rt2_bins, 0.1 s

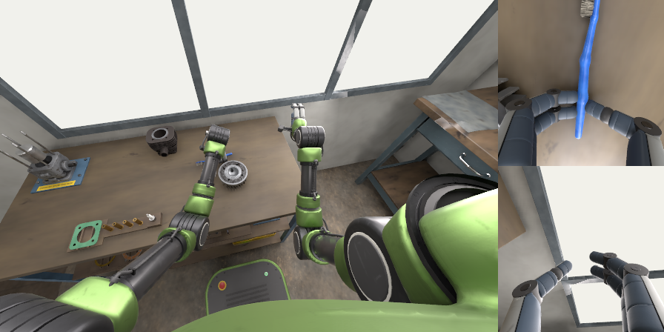R 677 -346 216, 98 -21 0, 0 0 100, 25, tips 0 -22 145, 12 21 146, -12 21 146. L 664 2 1, 0 0 -100, 99 13 0, 7, tips 0 13 128, 12 -12 130, -12 -11 130. Base. Camera 104 -17 709, 56 -12 -82, -22 -98 0

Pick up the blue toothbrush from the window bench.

0 128 128 128 128 128 128 203 128 128 128 128 128 128 128 128 128 129 128 131 128 128 128 255 128 128 128 128 128 128 128 128 128 128 128 128
